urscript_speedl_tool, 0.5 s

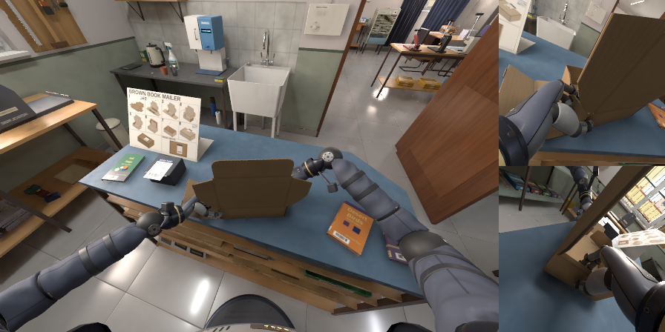R 125 542 376, -18 98 0, -98 -18 -5, 17, tips 14 32 126, 25 64 127, 3 64 128, -10 43 54, -22 42 51. L -103 539 318, 88 47 -1, -3 4 -100, 27, tips 17 -18 125, 17 -75 125, 7 -45 64, -10 -42 58, -22 -41 52. Base. Head 0 46. Camera 589, 0 72 70, 100 0 0

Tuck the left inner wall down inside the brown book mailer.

speedl(in_tool([0.001, -0.003, 0.017, 0.00, 0.00, 0.00]), a=5) # right
rq_move(229) # right
set_thumb([0.002, 0.007, -0.004]) # right
set_index([-0.002, -0.012, -0.004]) # right
set_middle([0.004, -0.005, -0.004]) # right
set_ring([0.000, -0.004, 0.012]) # right
set_little([0.000, -0.004, 0.011]) # right
speedl(in_tool([0.000, 0.000, 0.000, 0.00, 0.00, 0.00]), a=5) # left
rq_move(224) # left
set_thumb([-0.002, -0.001, 0.000]) # left
set_index([0.000, 0.003, -0.001]) # left
set_middle([-0.001, 0.001, 0.000]) # left
set_ring([0.000, 0.000, 0.000]) # left
set_little([0.000, 0.000, 0.000]) # left
set_base([0.000, 0.000, 0.000])
set_head([0.00, 0.00])
